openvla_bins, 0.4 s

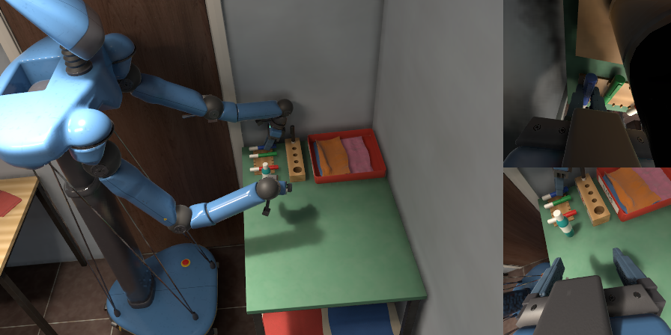R 95 73 1771, 18 1 98, 98 3 -19, 94. L 72 -99 2121, -31 69 65, 3 69 -72, 17. Base. Camera 2217, -11 -71 -69

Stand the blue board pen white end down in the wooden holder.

128 128 128 128 128 128 254 127 116 116 129 139 117 33 128 128 128
